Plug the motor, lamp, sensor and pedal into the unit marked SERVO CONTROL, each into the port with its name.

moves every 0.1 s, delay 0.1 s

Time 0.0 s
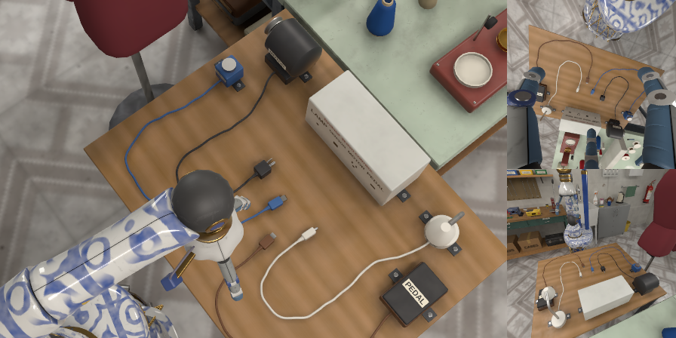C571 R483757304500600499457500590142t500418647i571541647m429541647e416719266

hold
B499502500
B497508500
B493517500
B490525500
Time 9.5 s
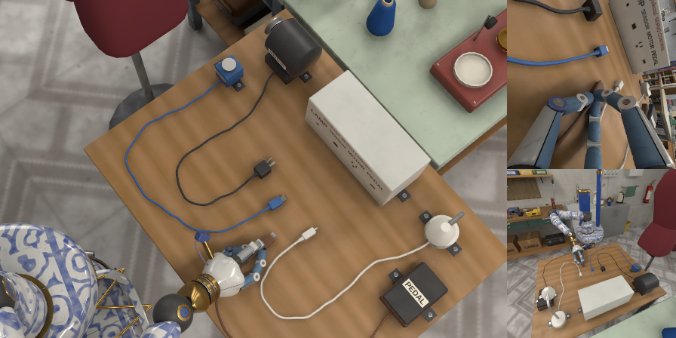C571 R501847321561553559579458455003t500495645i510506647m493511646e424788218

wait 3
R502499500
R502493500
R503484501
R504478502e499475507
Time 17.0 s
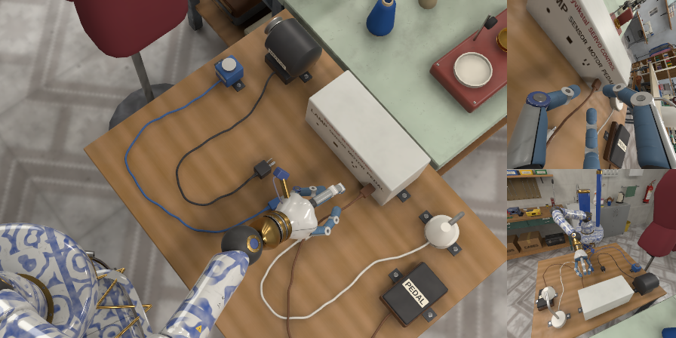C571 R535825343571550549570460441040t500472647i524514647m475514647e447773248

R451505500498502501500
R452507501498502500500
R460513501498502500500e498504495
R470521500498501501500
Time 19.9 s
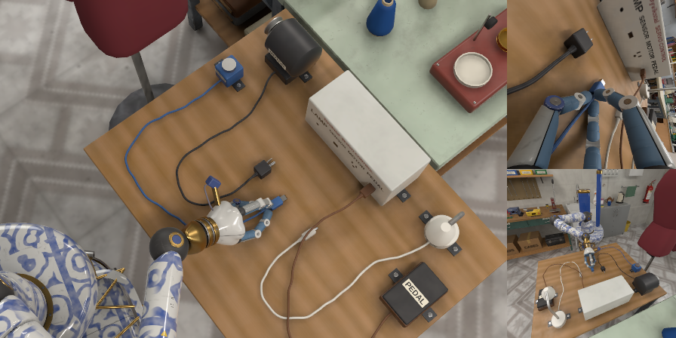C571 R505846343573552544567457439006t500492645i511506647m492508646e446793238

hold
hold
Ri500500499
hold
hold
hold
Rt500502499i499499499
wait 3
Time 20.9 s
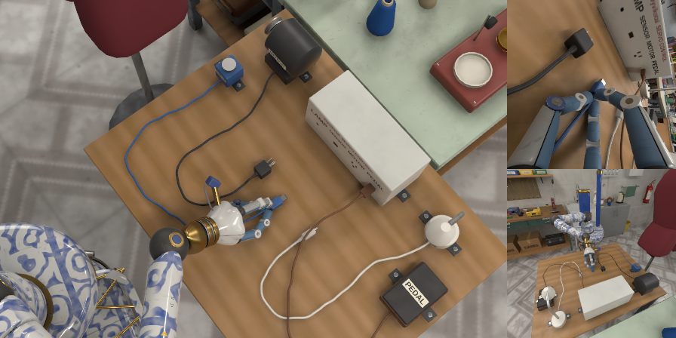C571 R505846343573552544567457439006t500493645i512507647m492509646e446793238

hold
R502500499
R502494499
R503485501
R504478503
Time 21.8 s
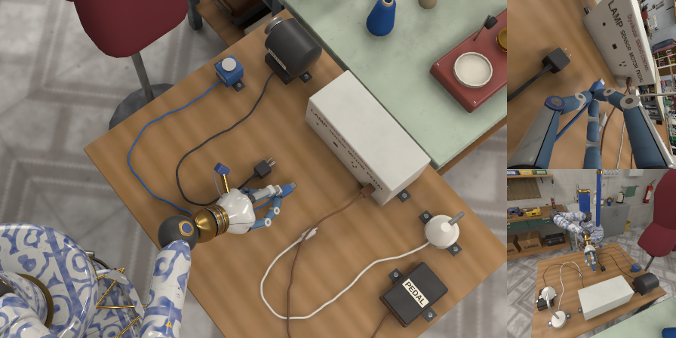C571 R511835348572552545568457440006t500492645i512507646m492508646e447784242

R527499528502497498500e515506526
R526501526502497498500e513505524
R523501523501498498500e511506521
R520502520501498499500
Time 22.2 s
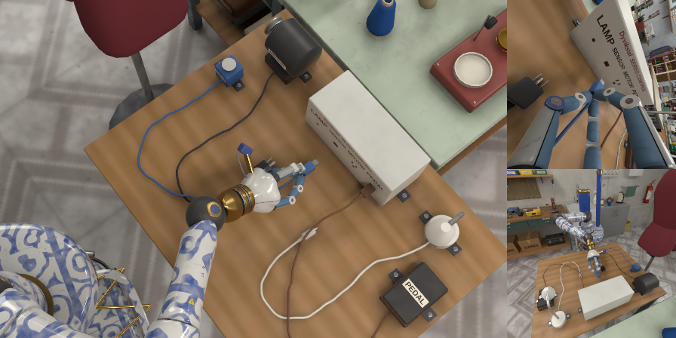C571 R523835360572550549569457442006t500492645i512507646m492509646e453786252

R516503515
R512503510
R506502505500500499500
R502501502
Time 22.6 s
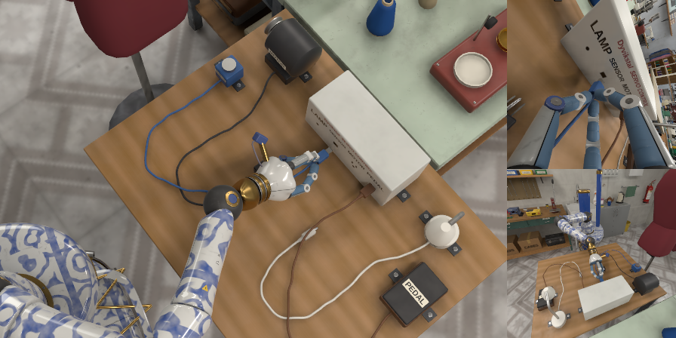C571 R529836366571549550570457443006t500492645i512507646m492509646e457788259

hold
hold
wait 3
R503499503500499502500
R506498506501498504500
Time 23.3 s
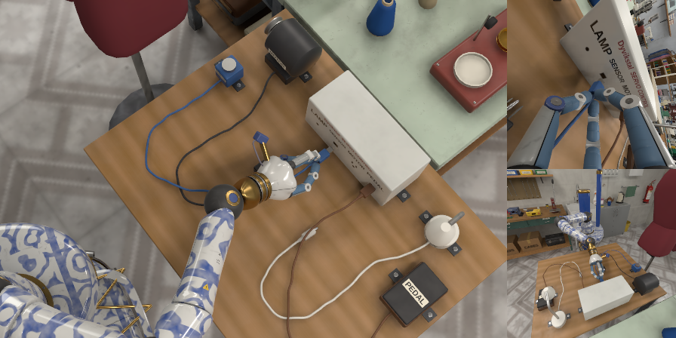C571 R530836366572549550570457443006t500492645i512507646m492509646e457788260

R505498506
R504498504
R503499502
R503500502
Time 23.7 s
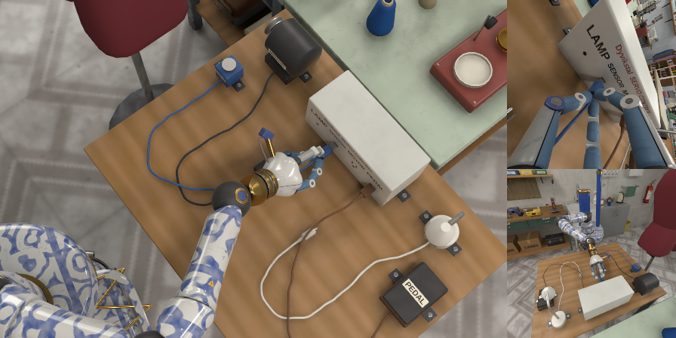C571 R532835368569551552572460444006t500492645i512507646m492509646e458787263

hold
hold
hold
R503500503
R504500505
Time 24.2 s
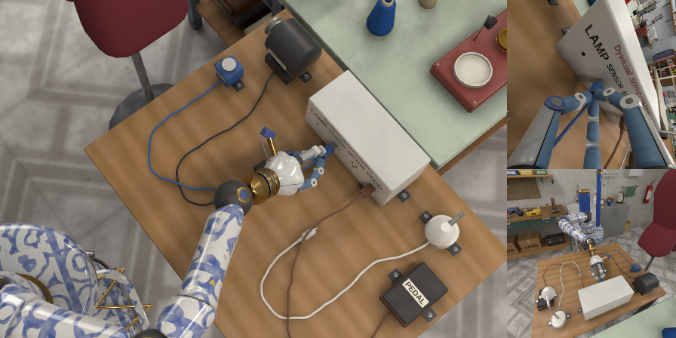C571 R532835368569551552572460444006t500492645i512507646m492508646e458787263

R505500505
R506500505
R506499505
R507499506
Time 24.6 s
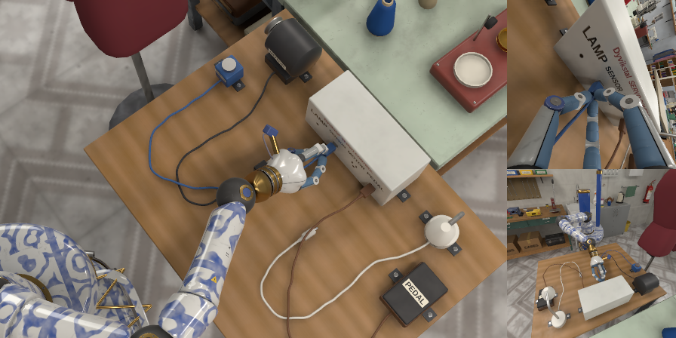C571 R534835370569551552572460444006t500491646i512507646m491507646e458787265

R507499507m509495496
R507499507m510495495
R506500506m509494496
hold
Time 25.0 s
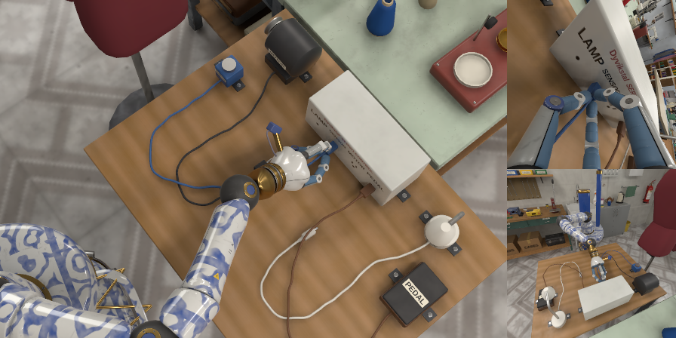C571 R535835371569551551572460444008t500490646i512507646m488507647e459786267

hold
R502500502
R500500500
R499500499
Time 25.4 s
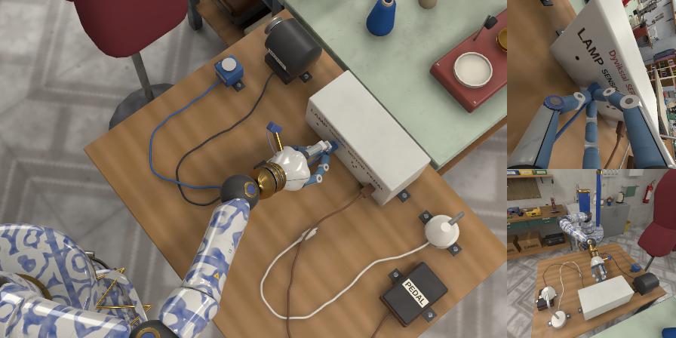C571 R535835371569551551572460444008t500490646i512507646m488507647e459786267

R498500499
hold
R499500499t500504498m507494496
hold
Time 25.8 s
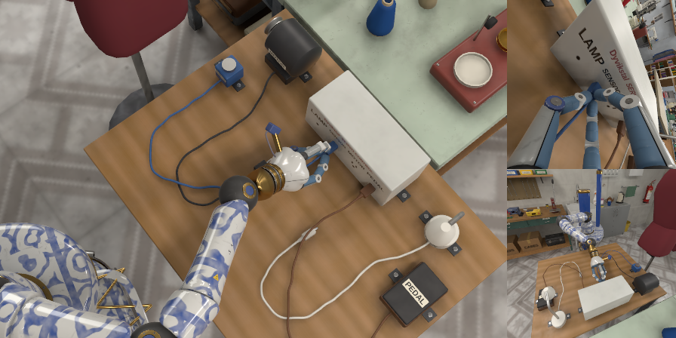C571 R535835370569551552572460444007t500492646i512507646m490507647e459786266

hold
Rt500493501i501501500m497500499
R499500499t500486501i506503500m491503499
R498500498t500479500i510506500m484507499
R498500498t500483500i512507500m484508500
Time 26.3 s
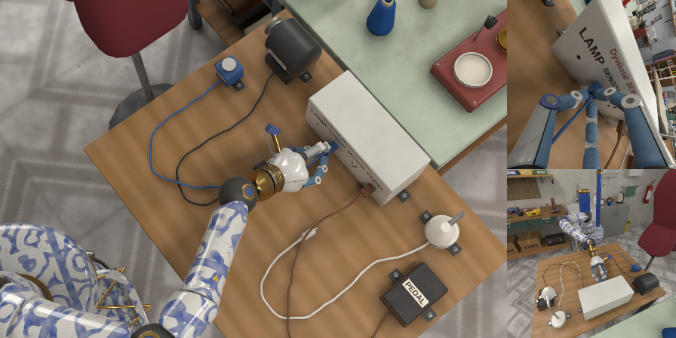C571 R535835370569551552572460444017t500483646i514508646m486508646e458787265

R493502494499499500500t500492500m491505500
R486505489498499500500m497502501
R480507484498498500500t500501500
R476509481498498501500t500501500
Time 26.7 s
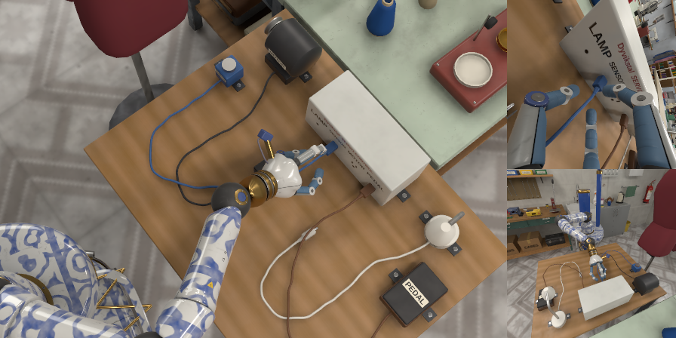C571 R530836367568551552573458445041t500471646i524514646m475514646e457786262

R476509477498498501500m501500500
R477508475e489500475
R475508476e488501475
R474508477
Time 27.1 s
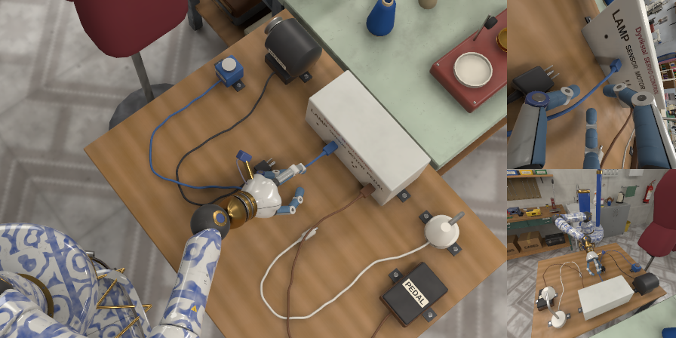C571 R521840358567553552574457448041t500472646i525514646m475514647e453787251

R474506478
R473504478
R472502478
R473499479e482496477
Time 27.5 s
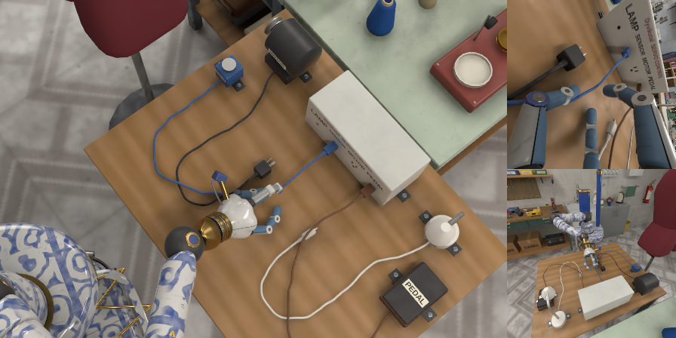C571 R507843347567553552574457448041t500472646i525514646m475514647e446789239

R479490485e485487486
R485481494e489480493
R491484511e503485509
R497492527500501500500
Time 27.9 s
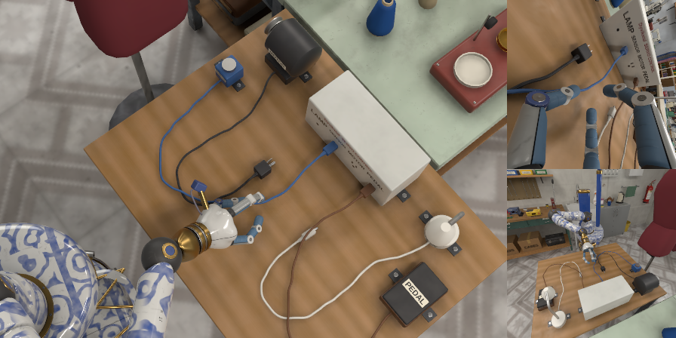C571 R498838342567553552574457448041t500472646i525514646m475514647e440784232

R501498534
R500501534
R500502528
R500502521500501500500
